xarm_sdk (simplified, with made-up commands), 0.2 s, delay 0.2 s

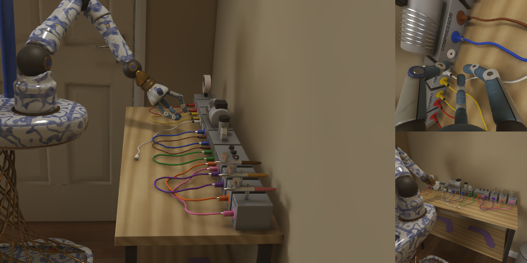R 577 141 75, 72 -22 -65, -62 19 -76, 23, tips 0 -32 147, 12 6 146, -12 7 146. Base. Camera 421 -1585 660, 13 93 -35, 99 -11 6
arm.set_servo_cartesian([577.2, 140.5, 75.3, -130.8, 0.1, -107.1])
arm.set_gripper_position(139)
arm.move_thumb(0.0, -31.7, 146.6)
arm.move_index(11.9, 6.4, 146.5)
arm.move_middle(-11.9, 6.7, 146.5)
base.move(0.0, 0.0, 0.0)

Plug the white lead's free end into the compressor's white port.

arm.set_servo_cartesian([545.8, 97.6, 75.7, -130.4, -0.1, -124.9])
arm.set_gripper_position(138)
arm.move_thumb(0.0, -31.6, 146.6)
arm.move_index(12.2, 6.2, 146.5)
arm.move_middle(-11.8, 6.3, 146.8)
base.move(-0.1, 0.0, 0.0)
